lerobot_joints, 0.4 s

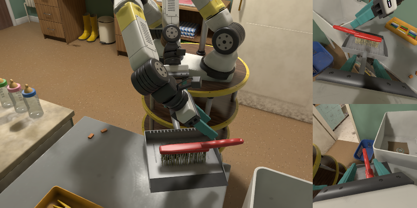R joints -1 55 33 75 12 64 79, 587 199 991, -36 62 -70, 87 50 0, 62. L joints -99 51 -72 143 157 -4 92, 479 54 959, 61 36 -71, 51 -86 0, 61. Camera 1152 246 1475, -74 -30 -60, -40 92 4
{"right_j1.pos": -0.6, "right_j2.pos": 54.6, "right_j3.pos": 32.5, "right_j4.pos": 75.4, "right_j5.pos": 12.1, "right_j6.pos": 64.3, "right_j7.pos": 78.9, "right_grip.pos": 56, "left_j1.pos": -98.8, "left_j2.pos": 51.1, "left_j3.pos": -71.7, "left_j4.pos": 143.1, "left_j5.pos": 156.9, "left_j6.pos": -3.7, "left_j7.pos": 92.2, "left_grip.pos": 55}

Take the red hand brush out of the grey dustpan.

{"right_j1.pos": -1.0, "right_j2.pos": 56.0, "right_j3.pos": 34.3, "right_j4.pos": 73.7, "right_j5.pos": 9.4, "right_j6.pos": 64.8, "right_j7.pos": 80.5, "right_grip.pos": 56, "left_j1.pos": -98.7, "left_j2.pos": 51.1, "left_j3.pos": -71.6, "left_j4.pos": 143.1, "left_j5.pos": 156.9, "left_j6.pos": -3.6, "left_j7.pos": 92.2, "left_grip.pos": 55}
